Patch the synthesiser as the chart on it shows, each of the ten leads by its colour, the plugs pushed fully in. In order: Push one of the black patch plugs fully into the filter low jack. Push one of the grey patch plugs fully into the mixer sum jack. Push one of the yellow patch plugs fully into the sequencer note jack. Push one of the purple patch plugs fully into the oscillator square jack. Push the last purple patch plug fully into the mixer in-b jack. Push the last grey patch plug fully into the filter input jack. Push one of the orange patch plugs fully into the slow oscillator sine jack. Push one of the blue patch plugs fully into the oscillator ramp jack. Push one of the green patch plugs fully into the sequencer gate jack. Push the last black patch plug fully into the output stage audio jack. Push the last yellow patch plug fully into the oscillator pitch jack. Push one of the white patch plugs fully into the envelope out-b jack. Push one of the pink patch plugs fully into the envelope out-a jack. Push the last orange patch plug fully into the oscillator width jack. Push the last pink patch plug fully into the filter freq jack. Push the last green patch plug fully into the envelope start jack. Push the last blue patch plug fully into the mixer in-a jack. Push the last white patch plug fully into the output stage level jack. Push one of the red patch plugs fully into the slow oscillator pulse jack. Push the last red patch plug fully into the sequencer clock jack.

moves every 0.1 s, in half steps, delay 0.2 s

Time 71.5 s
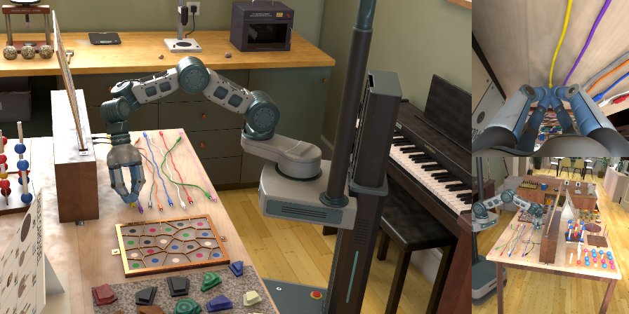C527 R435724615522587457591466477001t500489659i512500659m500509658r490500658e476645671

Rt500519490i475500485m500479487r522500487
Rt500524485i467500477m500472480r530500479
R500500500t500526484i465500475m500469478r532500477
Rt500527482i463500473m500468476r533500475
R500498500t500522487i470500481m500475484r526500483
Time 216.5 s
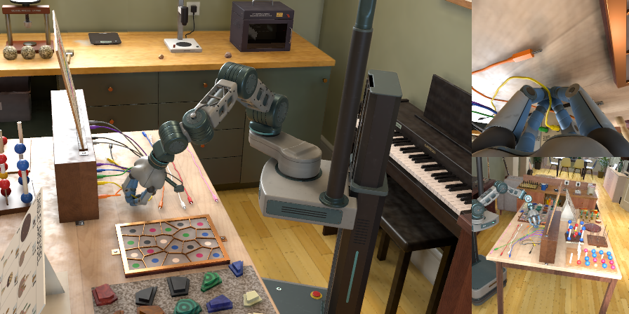C527 R438723611454587516419465453000t500492658i511500658m500508659r489500658e511639647

R526492478499480498500
R529492475499478498500
R533494474500478500500
R536492470500476500500
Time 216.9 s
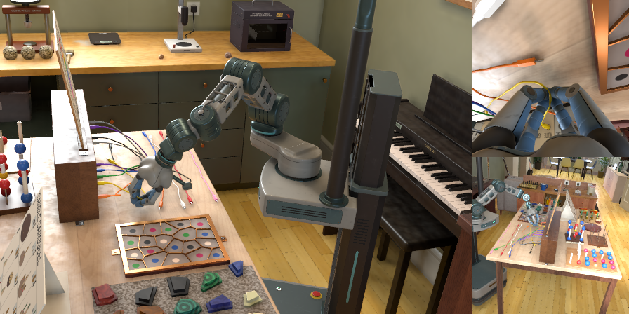C527 R443722608452587509426466442000t500492658i511500658m500508659r489500658e514636649

R537492468500476500500
R537492466500478500500
R540494463502478499500
R544494455499476498500
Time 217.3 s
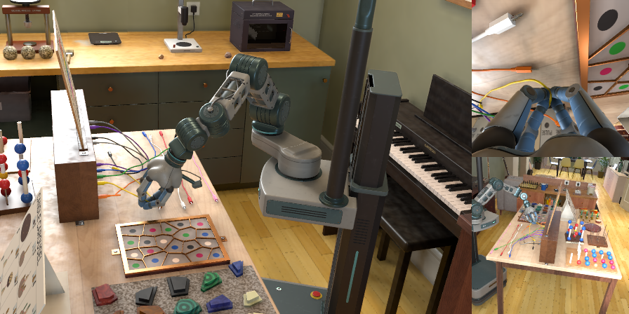C527 R449720602451587501437465431000t500492658i511500658m500508659r489500659e518633651

R548496449499476498500
R546496450500478500500
R547496447500478500500
R547496447500480500500
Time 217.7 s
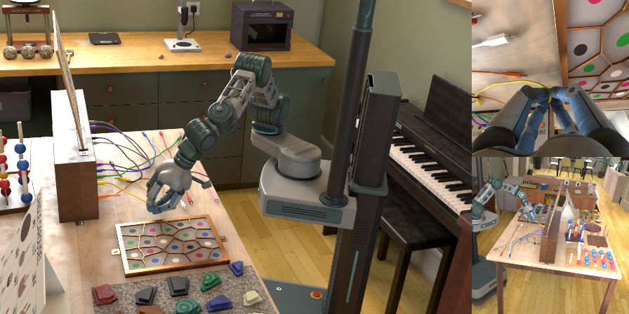C527 R456719594452587494447466422000t500492658i511500658m500508659r489500659e521631651

R543496453500482500500
R537498460500486500500
R526498472500490500500
R518500479500492500500
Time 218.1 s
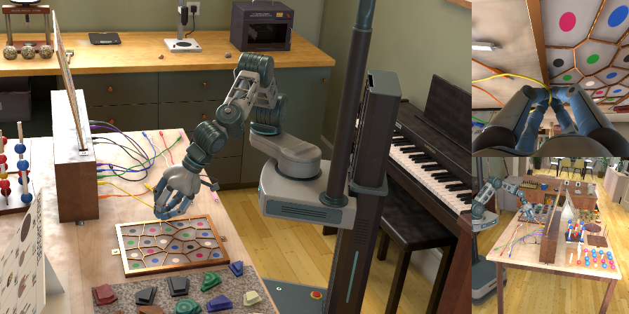C527 R463719586453587489457466417000t500492658i511500658m500508659r488500659e524631650

R515498482
R514498487500494500500
R511498490
hold
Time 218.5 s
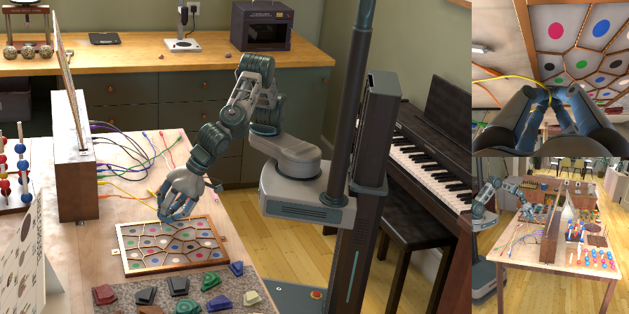C527 R465719584453587487460466415000t500492658i511500658m500508659r488500659e524631648

hold
hold
hold
hold
